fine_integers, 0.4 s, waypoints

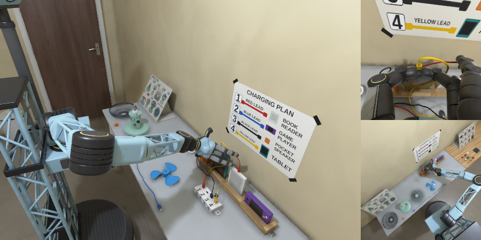R 800 -271 205, 89 2 -46, 5 -100 5, 5, tips 0 -19 159, 30 94 177, 0 9 161, -30 94 177. Base. Camera 206 -1011 940, 36 78 -52, 91 -41 2
79987,-27125,20547,26723,1043,16219,526,0,-1917,15897,3034,9390,17667,0,939,16136,-3034,9443,17659,0,0,0

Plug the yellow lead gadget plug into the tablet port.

80169,-27207,20347,26864,1065,16276,0,0,-824,15286,3034,9490,17668,0,-759,15121,-3034,9380,17706,1,-5,0
